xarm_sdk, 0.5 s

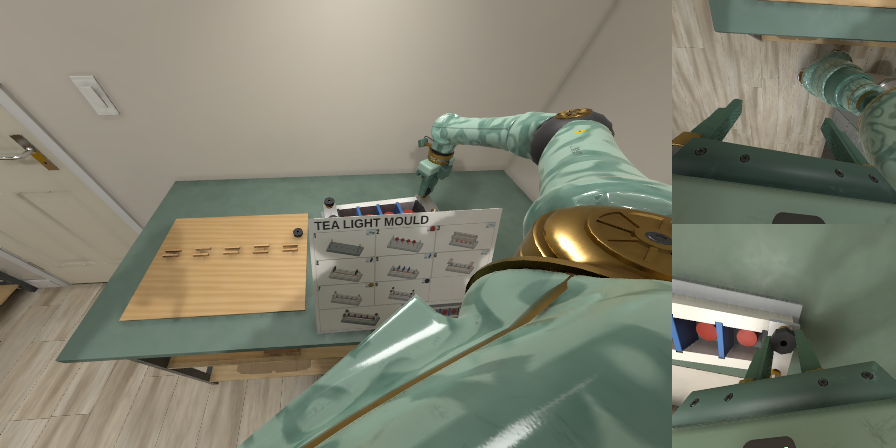R 384 -649 969, -1 0 -100, -7 -100 0, 31. L 343 290 1197, 0 0 -100, -70 -72 0, 110. Base. Head -37 49. Camera 98 -47 1466, 53 -40 -75, -60 -80 0
right.set_servo_cartesian([383.7, -648.6, 969.4, 179.9, 0.3, -3.9])
right.set_gripper_position(236)
left.set_servo_cartesian([343.2, 290.5, 1196.7, 179.8, -0.1, -44.4])
left.set_gripper_position(850)
base.move(0.0, 0.0, 0.0)
head.move(-37.1, 48.6)

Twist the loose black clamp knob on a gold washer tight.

right.set_servo_cartesian([387.8, -649.2, 970.0, 180.3, -0.1, -64.5])
right.set_gripper_position(0)
left.set_servo_cartesian([344.4, 290.2, 1196.5, 179.8, -0.1, -44.4])
base.move(0.0, -0.2, 0.0)
